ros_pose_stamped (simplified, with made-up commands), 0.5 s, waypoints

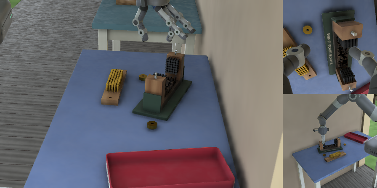R 651 202 188, 17 -10 -98, 80 -56 20, 75, tips 0 -50 176, 30 124 157, 0 48 178, -30 121 160. Camera 414 -1291 729, 11 88 -46, 99 -11 4
pose: {position: {x: 0.6511, y: 0.2022, z: 0.1877}, orientation: {x: 0.883, y: 0.459, z: 0.053, w: 0.085}}
gripper: {position: 0.0753}
thumb: {thumb_x: 0.0000, thumb_y: -0.0504, thumb_z: 0.1758}
index: {index_x: 0.0303, index_y: 0.1243, index_z: 0.1571}
middle: {middle_x: 0.0000, middle_y: 0.0481, middle_z: 0.1781}
ring: {ring_x: -0.0303, ring_y: 0.1209, ring_z: 0.1604}

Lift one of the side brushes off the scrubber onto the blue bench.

pose: {position: {x: 0.6767, y: 0.1861, z: 0.2022}, orientation: {x: 0.984, y: 0.082, z: 0.127, w: 0.090}}
gripper: {position: 0.0758}
thumb: {thumb_x: 0.0000, thumb_y: -0.0510, thumb_z: 0.1758}
index: {index_x: 0.0303, index_y: 0.1244, index_z: 0.1573}
middle: {middle_x: 0.0000, middle_y: 0.0485, middle_z: 0.1781}
ring: {ring_x: -0.0303, ring_y: 0.1243, ring_z: 0.1571}
